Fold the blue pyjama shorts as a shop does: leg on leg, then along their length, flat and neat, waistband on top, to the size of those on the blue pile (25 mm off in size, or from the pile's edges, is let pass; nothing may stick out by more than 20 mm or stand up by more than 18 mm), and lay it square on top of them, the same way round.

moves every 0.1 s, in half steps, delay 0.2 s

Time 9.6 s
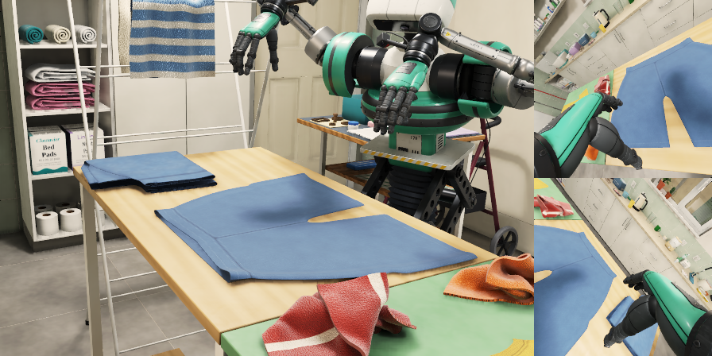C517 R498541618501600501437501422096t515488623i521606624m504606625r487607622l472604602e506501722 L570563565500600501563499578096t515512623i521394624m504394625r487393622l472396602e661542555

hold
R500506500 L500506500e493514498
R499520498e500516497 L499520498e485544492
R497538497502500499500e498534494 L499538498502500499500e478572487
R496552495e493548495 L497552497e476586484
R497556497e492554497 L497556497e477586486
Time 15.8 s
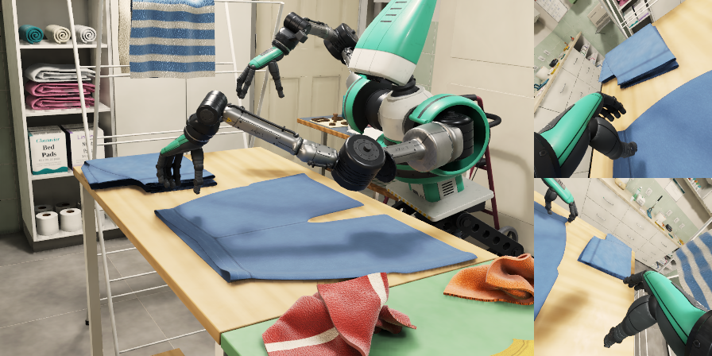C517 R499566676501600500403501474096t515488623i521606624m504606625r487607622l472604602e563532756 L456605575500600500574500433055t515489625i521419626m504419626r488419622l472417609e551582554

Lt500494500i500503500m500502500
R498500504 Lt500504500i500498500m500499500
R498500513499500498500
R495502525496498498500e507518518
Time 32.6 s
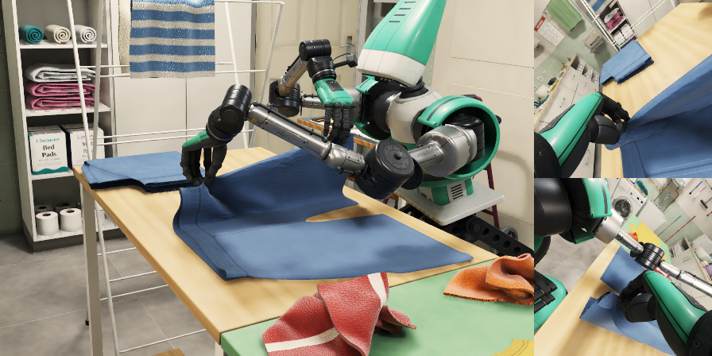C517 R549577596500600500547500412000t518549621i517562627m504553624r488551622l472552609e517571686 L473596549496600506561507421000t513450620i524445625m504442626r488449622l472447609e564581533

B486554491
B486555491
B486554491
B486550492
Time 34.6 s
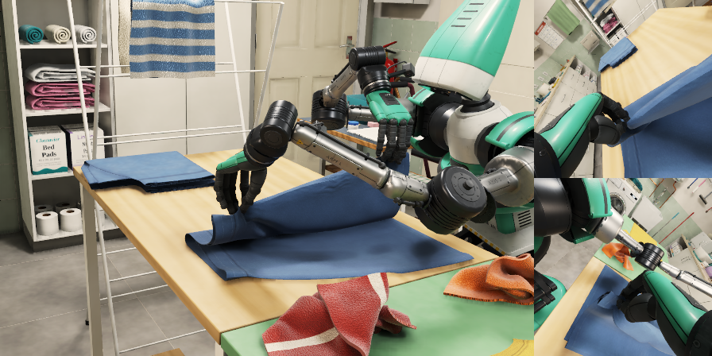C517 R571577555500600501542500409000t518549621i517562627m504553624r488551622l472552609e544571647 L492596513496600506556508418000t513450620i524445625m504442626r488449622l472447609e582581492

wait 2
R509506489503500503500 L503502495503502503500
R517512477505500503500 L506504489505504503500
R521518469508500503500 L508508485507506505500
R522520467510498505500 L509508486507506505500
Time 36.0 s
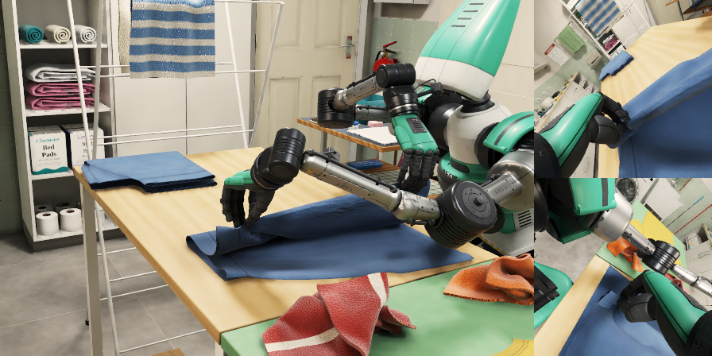C517 R581589540492598517543518412000t518549621i517562627m504553624r488551622l472552609e547565626 L496602507489597521546523414000t513450620i524445625m504442626r488449622l472447609e586587489

R522534470511500506500e521464463 L509516486510508505500
R522536470511500506500e524464463 L508518488510508505500
R520536472511500506500e527466461 L508516488510508505500
R520536474512500505500e528470462 L506518489508508503500
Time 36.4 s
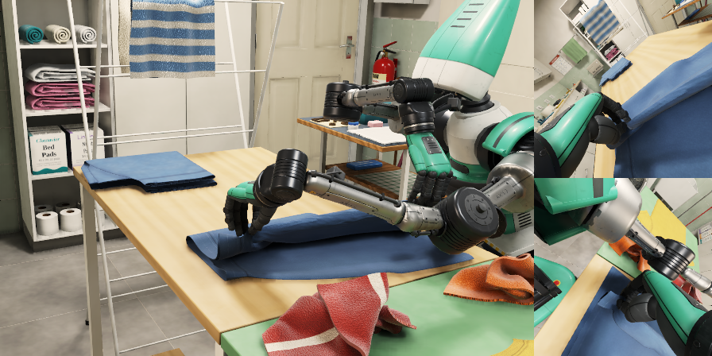C517 R585597534488596525542528414000t518549621i517562627m504553624r488551622l472552609e552558618 L497605504487595529539532414000t513450620i524445625m504442626r488449622l472447609e587590488

R517536477512500505500e529472464 L505518490508506503500
R516534478510500505500e529474467 L503514492508506503500
R515532481507500505500e525488468 L503516492508506503500
R514528483507500505500 L502514493507506502500
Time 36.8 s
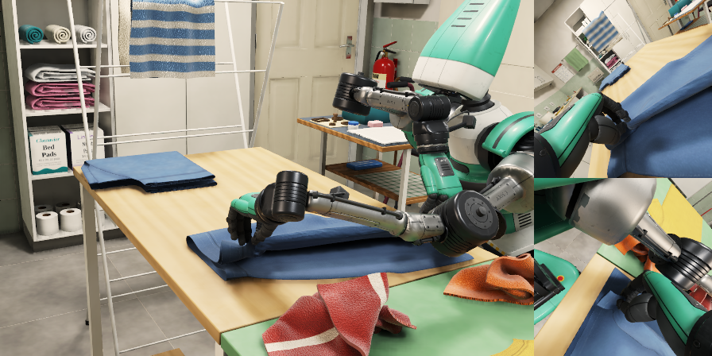C517 R588605529484593534540538417000t518549621i517562627m504553624r488551622l472552609e558552610 L499609502486592536534538414000t513450620i524445625m504442626r488449622l472447609e586591489

R509516489 L503508497504504502500
hold
R504498502500500500500
hold
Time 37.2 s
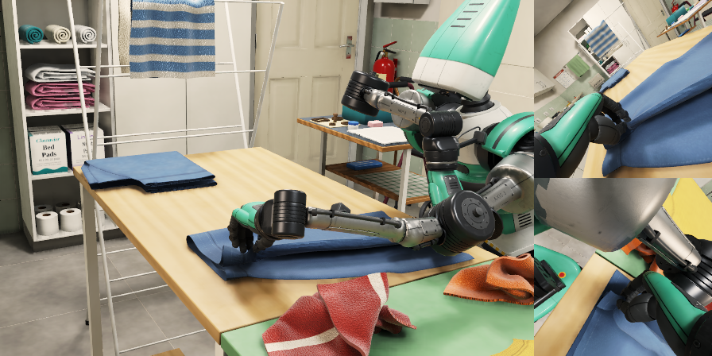C517 R589610525481591538539542418000t518549621i517562627m504553624r488551622l472552609e561553606 L499612501486590540531543415000t513450620i524445625m504442626r488449622l472447609e586591490

hold
hold
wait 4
R504502502499498498500 L499502498
R504506502497498497500 L499506498
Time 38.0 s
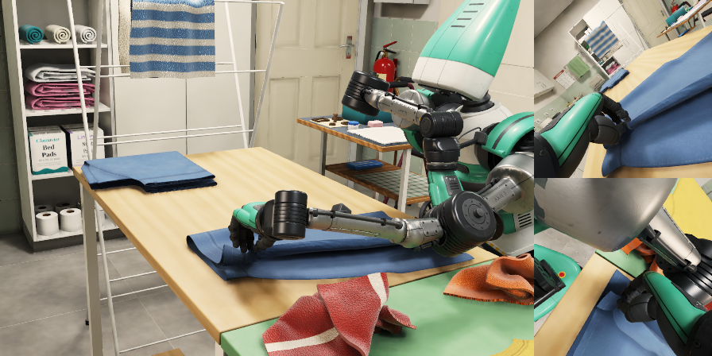C517 R590610526481591538539542418000t518549621i517562627m504553624r488551622l472552609e561552605 L499612501485590540531543415000t513450620i524445625m504442626r488449622l472447609e586591490

R503508500496500495500 L500508500
R503508500496500495500 L500508500
R503508500495500497500 L500508500
R503508500 L500506500499498498500
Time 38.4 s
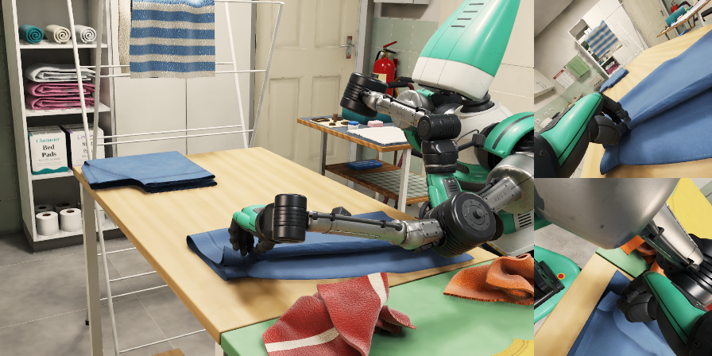C517 R590612525483592536540540418000t518549621i517562627m504553624r488551621l472552609e559554606 L500613501485590540531543415000t513450620i524445625m504442626r488449622l472447609e586592490

L500504503
R504502502
L500500500
hold
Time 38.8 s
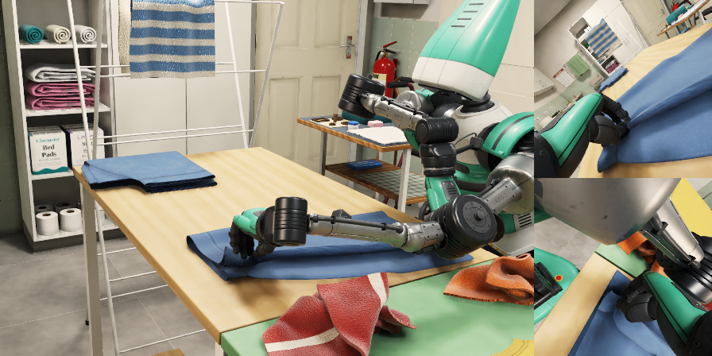C517 R590613525483592534540538417000t518549621i517562627m504553624r488551621l472552609e559555607 L500614501486591540532542415000t513450620i524445625m504442626r488449622l472447609e586592490

hold
R503498500499498498500
R503498500497498497500t501521489i502476491m501494497r500501500l500501500 L500500500500502500500t506480489i496515493m501511495r500499500
R504496499495498497500t499503497i503488495m500502499r500507500l500507500 L503498497498502501500t504498498i496504497m500503497r499493500l499494500
R505494496493500495500t497491503i503492498m500504501l500506500 L503494495497500500500t503510503i497500500m500501499r500493500l500494500
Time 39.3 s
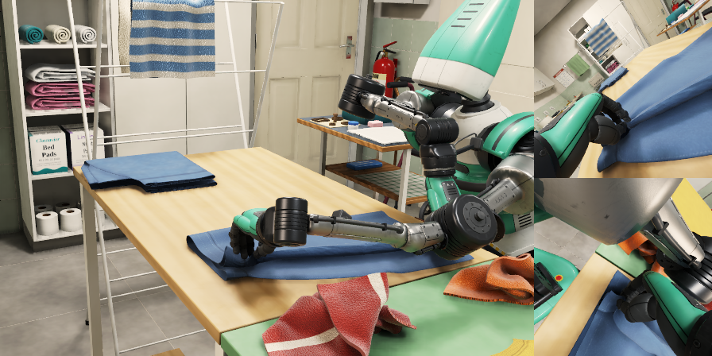C517 R590613525483593534541538417000t518549621i517562627m504553624r488551621l472552609e558555607 L500614501486591540531542415000t513450620i524445625m504442626r488449622l472447609e586592490

R506490495490500495500t497481503i503500498m500510501r500511500l500508500 L505492490496500498500t502520504i497492500m500495499r500492499l500490500
R506488495488500495500t495485503i502498499m500506501r500504500 L505488490495500497500t503518504i498497500m501499499r500496500l501496500
R505484493486500493500t497485501i502507499m500508500r500507500l500508500 L508484491495498497500t502517502i499491500m501493500r500492500l500492500
R503480492488500492500t499488500i501511500m500510500r500510500l499512500 L508480491493496498500t500512500i500490500m500490500r500490500l500491500
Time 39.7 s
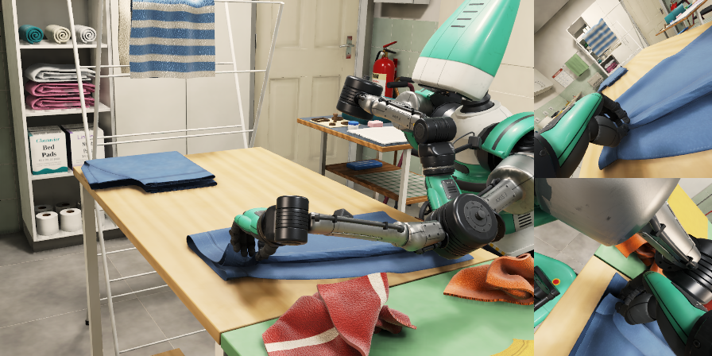C517 R591612524486595528542532415008t516537624i520559625m504560625r488560621l472560609e557556609 L501614499486592538531540414008t515463623i521440625m504440625r488441621l472439609e586591489

R503476495488500492500t501489500i500513500m500512500r500510500l500511500 L508476491493496498500t500511500i500488500m500488500r500487500l500487500
R502470499486500493500t501493500r500509500l501510500e490492522 L508470491493494498500r500490500
R500464503486500493500r500505500e494476524 L506464495492492497500t500503500
R497460505488500495500e495470528 L503460497492492497500
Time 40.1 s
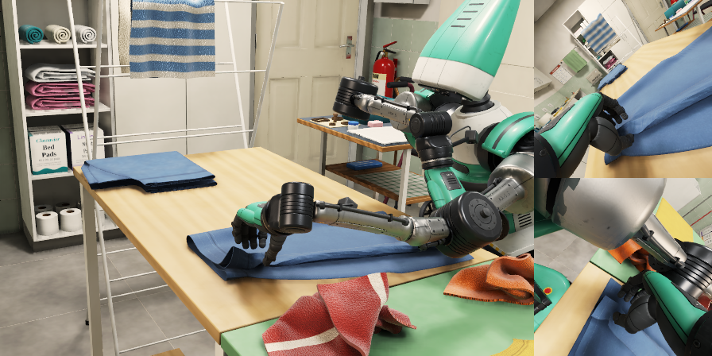C517 R592608522491598519544521413034t515522624i521571625m504571625r488570621l472572609e555556613 L502609496487593533534536413035t515478624i521429625m504428625r487429621l472427610e588590487

R495458510488500495500e492478531 L503458500492492497500
R494458511488500492500e492478533 L501458502492490497500
R492466512489500494500e492480531 L500466503493490495500
R494474511492500497500e494486524 L500472500495492497500
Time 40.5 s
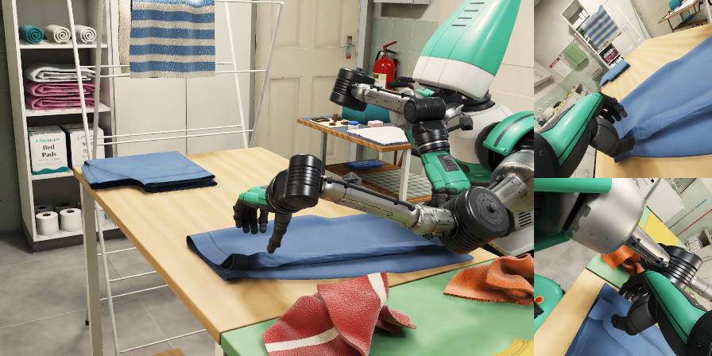C517 R591599523495599510544511411039t515520624i521573625m504574625r488574621l473576609e554551619 L503601496487596526540529413039t515480624i521426625m504426625r487426621l472424609e590587485

R498486507495500497500e499492514 L500486500
Re498498507 L500492500500498500500
hold
hold
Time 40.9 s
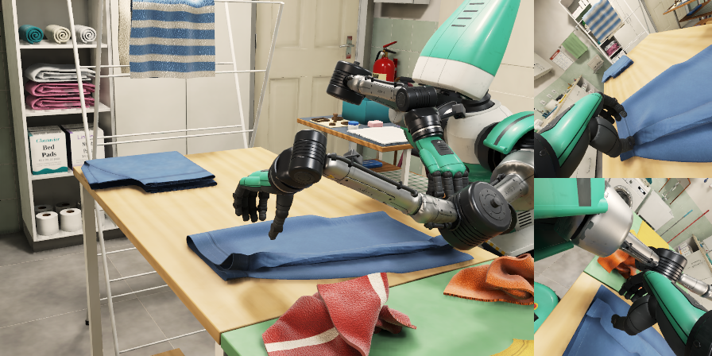C517 R590595525498600504545504411039t515520624i521573625m504574625r488574621l473576609e553548623 L502596496488597523545526414039t515480624i521426625m504426625r487426621l472424609e589585485

R489494518500504500500 L512496505496502498500t500503500i500497500m500497500r500497500l500497500
R478492535500506500500 L523494512493502498500
R471490546499506498500 L530494516492502497500t500506500i500495500m500495500r500495500l500494500
R470490548499506498500e485498556 L533496516490504495500t500503500i500498500m500498500r500498500l500497500
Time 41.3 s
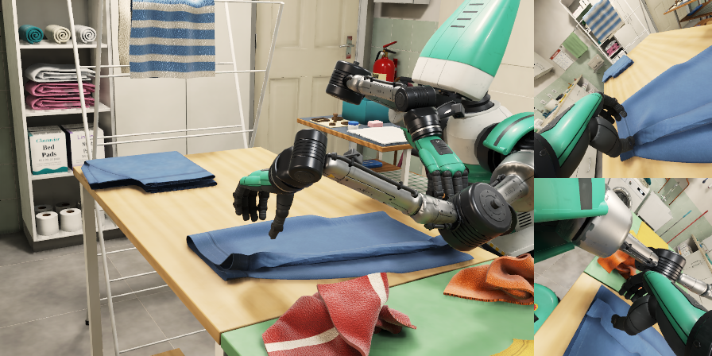C517 R589594527498600504543504410039t515520624i521573625m504574625r488574621l473576609e551548627 L504596496489597521545524414041t515481624i521425625m504425625r487424621l472422609e591586483

R466490549497508500500e488498559 L534498515490504495500t500506500i500494500m500494500r500494500l501495500
R464492550497508500500e490500562 L534498515489504494500t500502500i500498500m500498500r500498500l500498500
R462494554499508498500e490506565 L536500517489506494500t500507500i500493500m500493500r500493500l500493500
R457492554500508500500e494504566 L537496518489506494500t500502500i500498500m500498500r500498500l500498500
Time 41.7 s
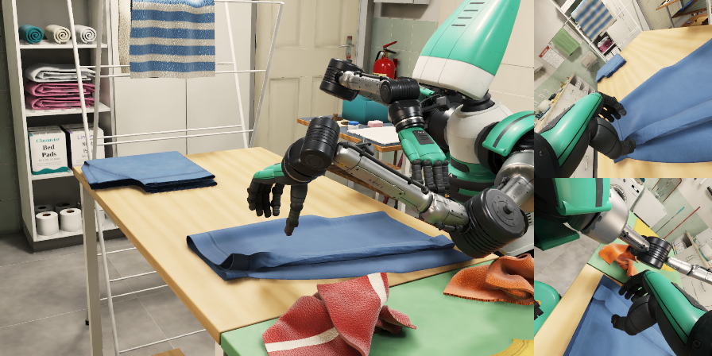C517 R582593537499600502538502408039t515520624i521573625m504574625r488574621l473576609e549549640 L511596499492599514543516411052t515487624i521420625m504420625r487419621l473417609e596588480

R454494554500508500500e497510564 L540500518489504494500t500507500i500493500m500493500r500493500l501497500e522498483
R450494552499510498500t500499500i500501500m500501500r500501500l500501500e498514565 L541498517488504495500t500502500i500498500m500498500r500498500
R447498552499512498500e503510561 L543500516488504495500t500507500i500494500m500493500r500493500l500495499
R444500549500514500500i500502500m500501500r500502500l500501500e506508559 L544502517489506494500t500502500i500498500m500498500r500498500l500498499
